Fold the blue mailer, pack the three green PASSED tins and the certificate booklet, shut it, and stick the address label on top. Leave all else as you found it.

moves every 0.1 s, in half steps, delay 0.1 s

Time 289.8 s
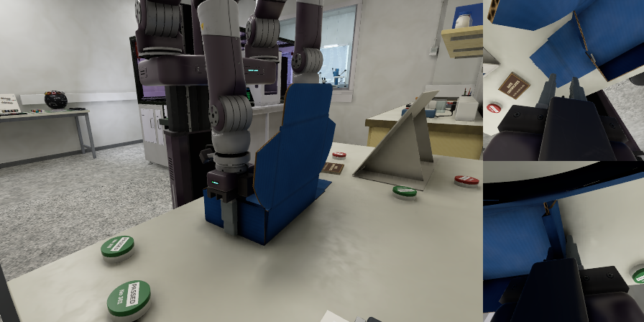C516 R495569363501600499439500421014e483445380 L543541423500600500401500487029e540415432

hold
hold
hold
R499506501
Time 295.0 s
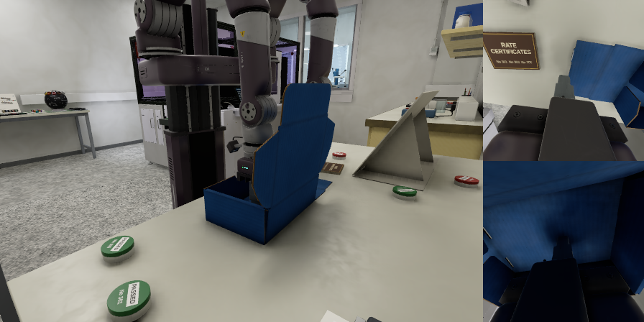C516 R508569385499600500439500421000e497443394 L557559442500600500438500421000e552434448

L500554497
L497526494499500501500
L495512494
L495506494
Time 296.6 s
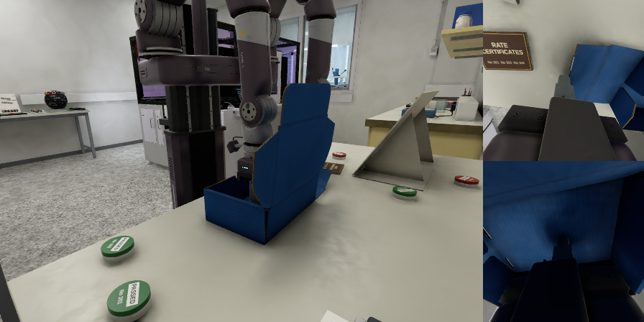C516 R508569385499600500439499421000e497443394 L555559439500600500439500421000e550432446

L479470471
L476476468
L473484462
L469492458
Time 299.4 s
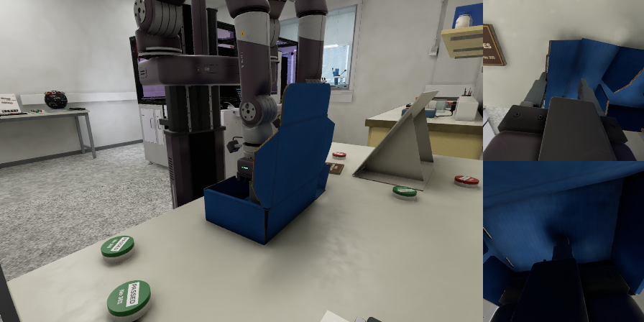C516 R508569385499600500439500421000e497443394 L545559427500600500439500421046e543433437

L487480480500500500480
L487486480
L492490485500500500489
L499496496
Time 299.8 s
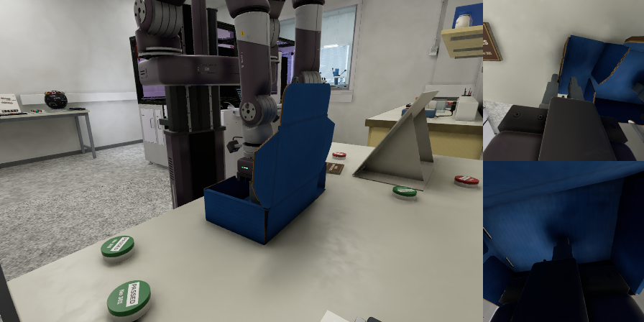C516 R508569385499600500439500421000e497443394 L543555423500600500439500421012e540429434

L504498502500500500488
L506498503
L503500500
Le508498490
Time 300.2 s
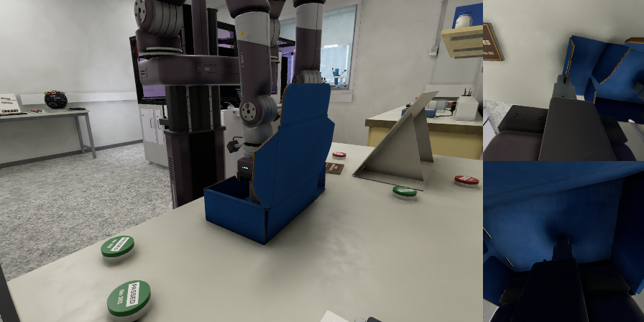C516 R508569385499600500439499421000e497443394 L543554424500600500439500421002e540428434

Re500516500 L501500499e506498489
Le505500493
hold
hold
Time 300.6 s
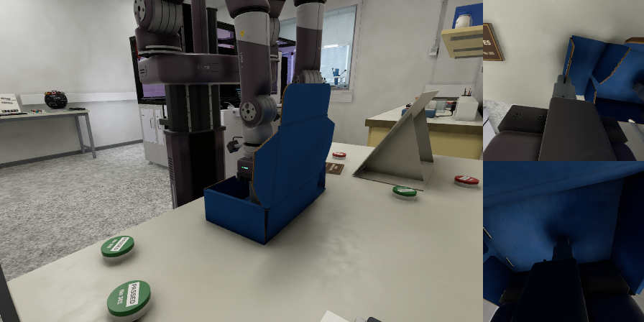C516 R508569385499600500439500421000e497443394 L543554424500600500439500421002e540428433

hold
hold
L500496497
L502490496
L499480493
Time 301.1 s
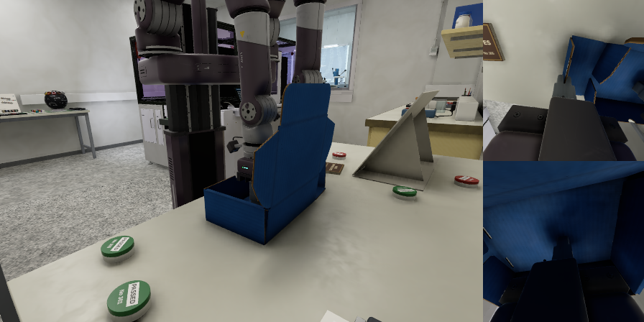C516 R508569385499600500439500421000e497443394 L543554424500600500439500421002e540428433

L496470490
L492464485
L487460480
L481458474
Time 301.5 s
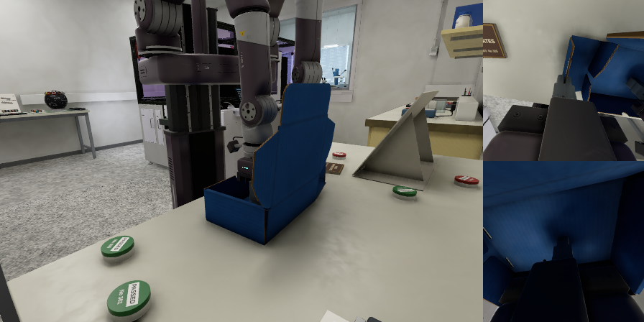C516 R508569385499600500439500421000e497443394 L542548422500600500439500421002e539422434

L477458466
L473464462
L472472461
L479480468
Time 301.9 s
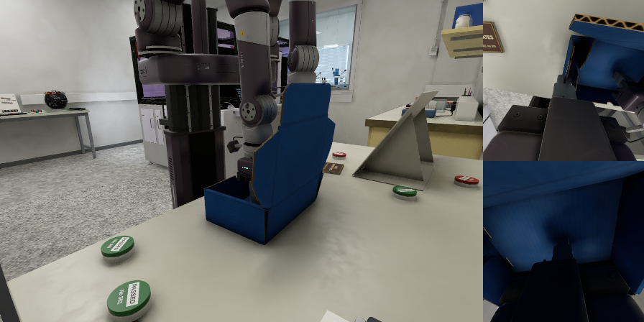C516 R508569385499600500439500421000e497443394 L537540416500600501439500421002e534416434

L485488478
L488492481
L487492480497500500528
L491490487
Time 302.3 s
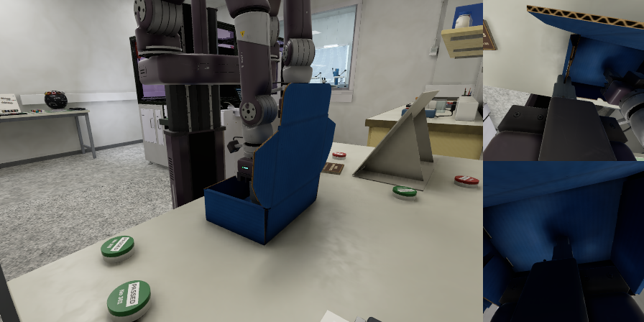C516 R508569385499600500438500421000e497443394 L533537411500600501439500421002e529415433

L499482499499498499518
L504458504
L504438504500500500500
L501456504
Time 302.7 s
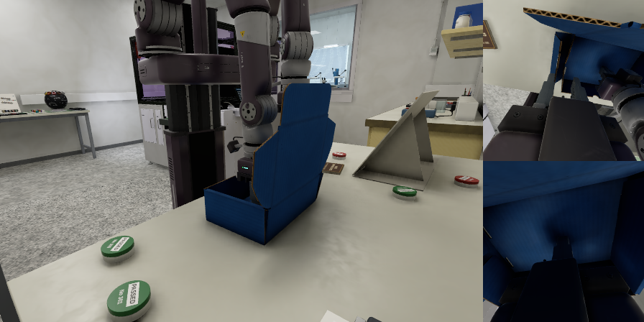C516 R508569385499600500438500421000e497443394 L533532410500600500439500421034e529410435

L500486503
hold
hold
hold
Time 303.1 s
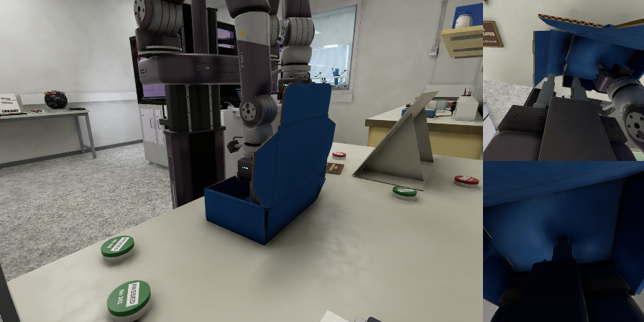C516 R508569385499600500438500421000e497443394 L533527410500600500439500421034e529406438

R497514503 L515496519500500500510
R497512503 L534494540500500500524
L554496565
L567500582500502500514
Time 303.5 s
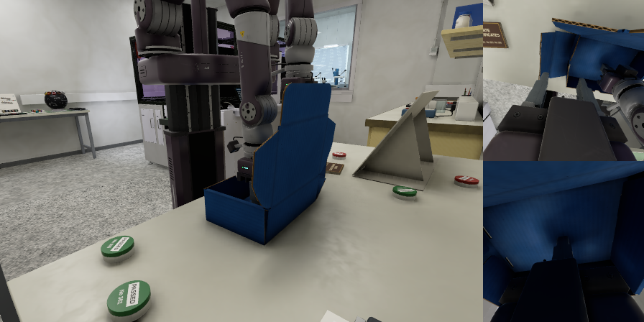C516 R508569385500600500439500421000e497443394 L537526414500600500439500421058e531404440

L573516588501504501500
L567536582503502500508
L550568563501500499500
L531588542
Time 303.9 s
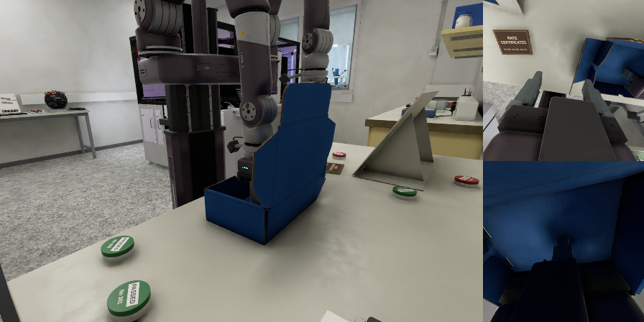C516 R508569385499600500439500421000e497443394 L552530432499600500438499422080e545405447

L515562522
L504522507
Le489504515
Le492502515
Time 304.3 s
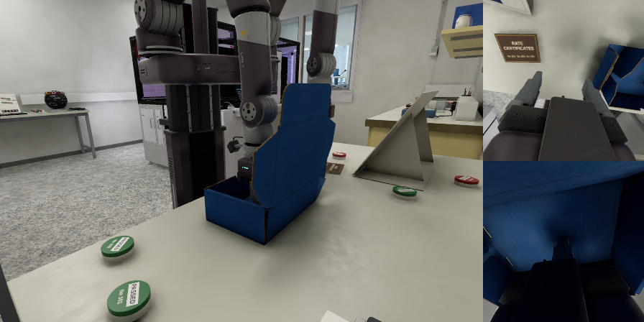C516 R508569385499600500439500421000e497443394 L556543438500600500438500422080e552416444

hold
hold
L468498462500502500500
L437496428
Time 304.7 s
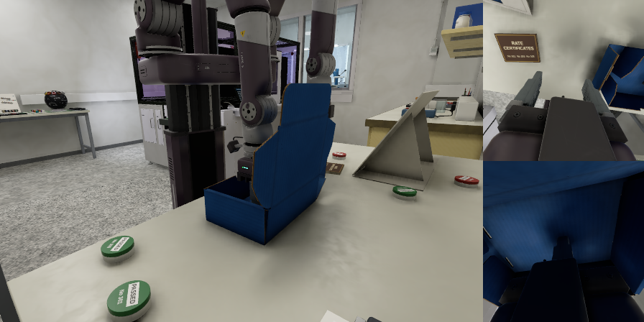C516 R508569385499600500439500421000e497443394 L556542438500600500438500422080e551416446

L434494425
L445496434
L452504441
L456514446
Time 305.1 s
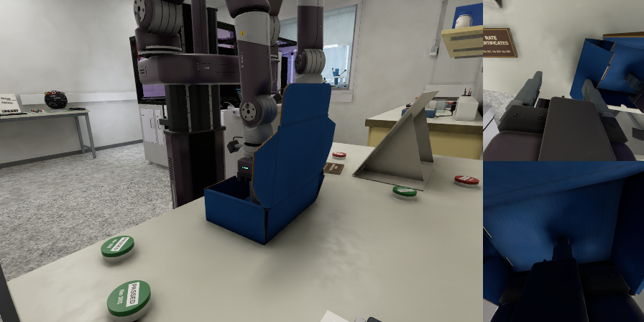C516 R508569385500600500439500421000e497443394 L544542423500600500437500422080e539416438

L461522454
L466526460
L476528471
L482528481
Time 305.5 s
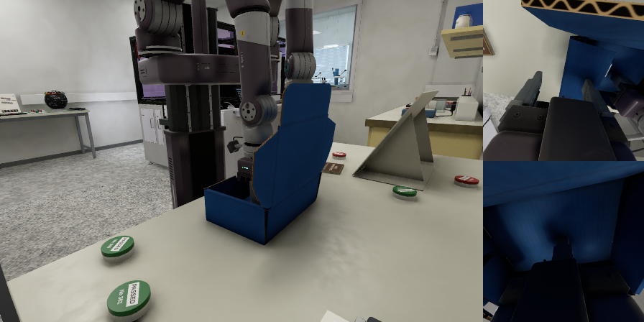C516 R508569385499600500439500421000e497443394 L535546413500600500437500422080e531422432

L488526487
L493524493500500500497
L496524496
L496526496500500500495
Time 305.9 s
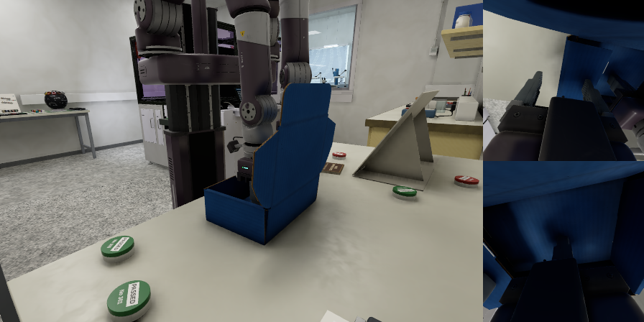C516 R508569385500600500439500421000e497443394 L532552409500600500437500422077e529428429

L496526496
L496526498500500500491
L497524500
L500524503500500500486
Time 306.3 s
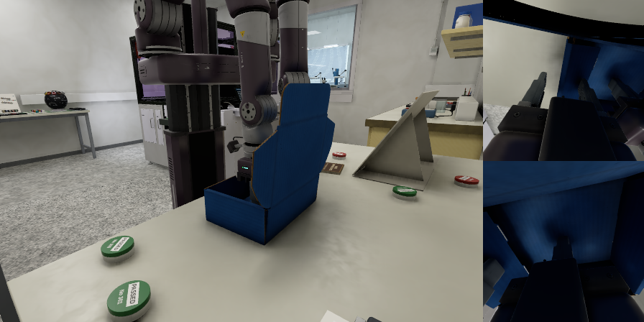C516 R508569385500600500439500421000e497443394 L531557408500600500437500422063e529433428

L500524503
L500524503
L500526500
R497506503 L500524500
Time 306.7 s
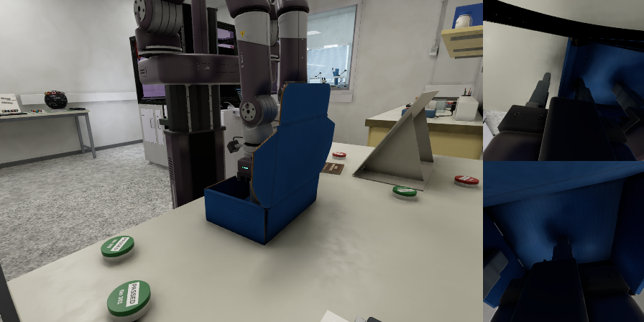C516 R508569385500600500439500421000e497443394 L531562408499600500437499422049e529438427

R497480503500502500500 L501516501
R497446503 L500506503500502500493
R500418503500502500500 L498502504
R500410503 L498504504499500499460
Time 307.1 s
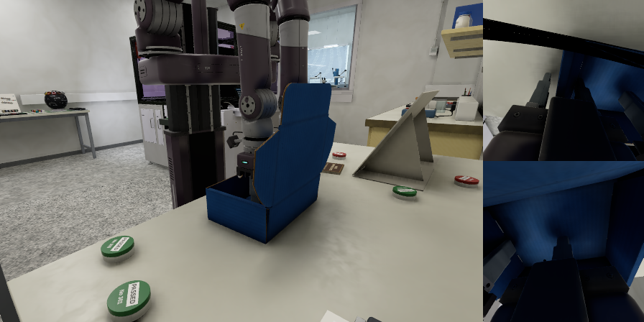C516 R508564384500600500438500422000e497438395 L531566408499600500437500422042e529441426

R500414503 L500502503499500499490
R499424501 L500502503501500499490
R500454500 L500502500503500497490
R500484500 L500500500501500499467
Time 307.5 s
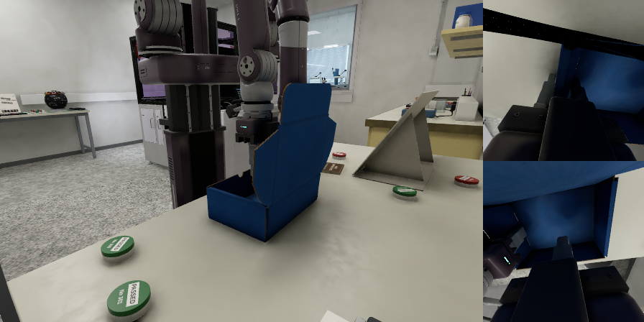C516 R508546385500600500438500422000e493421398 L531567408499600500437499422033e529442426

hold
hold
hold
hold
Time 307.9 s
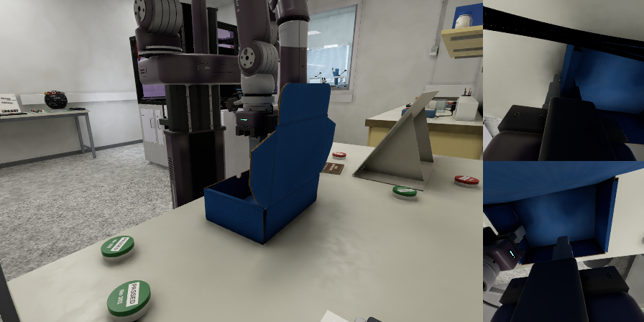C516 R508544385500600500438500422000e493419398 L531566408499600499437499422015e529442426

hold
L500500503501500499512
L500500503501500499518
hold
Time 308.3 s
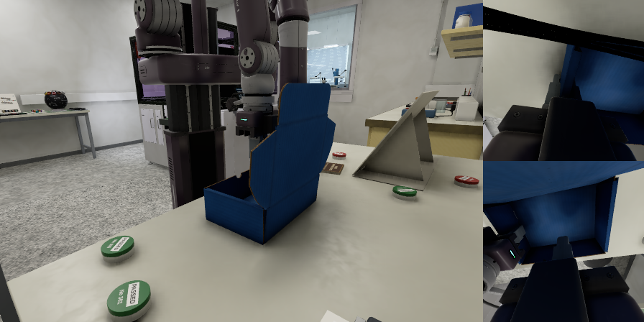C516 R508544385499600500438500422000e493419398 L531566408500600500437499422033e529442426

L500502503
hold
hold
hold
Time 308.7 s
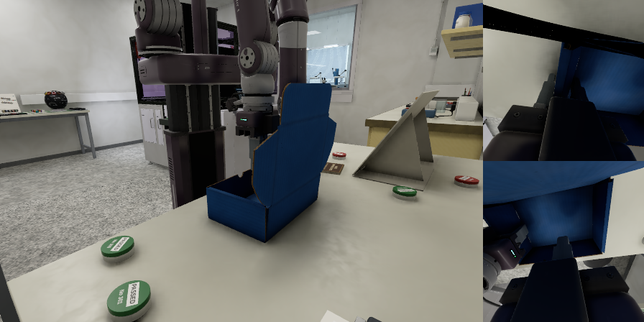C516 R508544385499600500438500422000e493419398 L531567408500600500437500422033e529442426

L500500500500500500490
L500500500500500500490
L499498501500500500490
L499498501500500500490
L500498503500500500490
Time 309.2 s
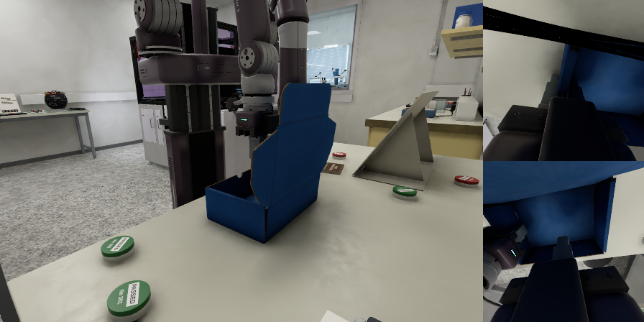C516 R508544385499600500438500422000e493419398 L531567408500600500437500422024e529442426

L500500503500500500491
L500500503500500500491
L500498503501500499491
hold
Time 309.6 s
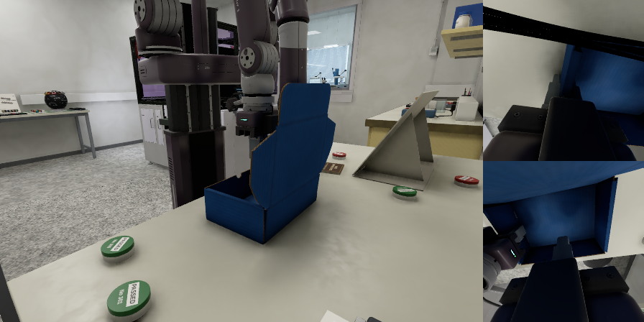C516 R508544385499600500438500422000e493419398 L531567408499600500437499422017e529442426

hold
hold
L501500501501500499492
L500500500501500499493
